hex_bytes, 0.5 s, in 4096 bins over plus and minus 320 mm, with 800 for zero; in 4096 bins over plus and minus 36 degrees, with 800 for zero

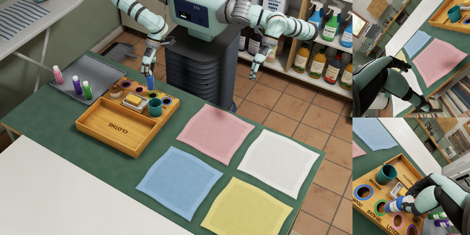R -135 1160 1312, 0 100 1, -52 1 -86, 15, tips 13 25 104, 17 51 105, 4 53 105. L 314 1097 1244, 0 100 0, 53 0 85, 81, tips 13 10 103, 18 -89 104, 3 -89 105. Base. Camera 1333, -1 74 67, 100 2 0

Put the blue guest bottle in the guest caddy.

9F380F863800800800FEC800800800800800800800800800800800800800800800000800800800800800800800800800800800800
